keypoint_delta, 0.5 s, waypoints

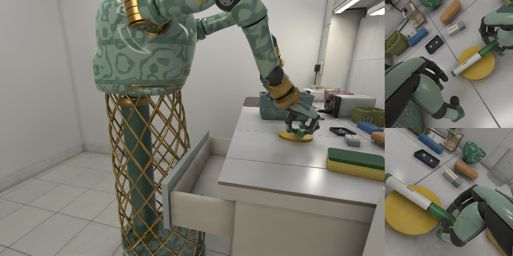R 307 182 542, 7 97 24, 96 0 -27, 6, tips 15 25 90, 15 51 93, 5 37 53. L 284 114 669, -31 95 -7, -94 -30 17, 20, tips 13 -16 90, 14 -63 91, 6 -36 62. Camera 957, 0 28 96, 100 1 0

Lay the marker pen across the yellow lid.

R499509500507499498495499501t501515493i505481485m500500500 L500500500499500500499500500t500501500i500500500m500500499
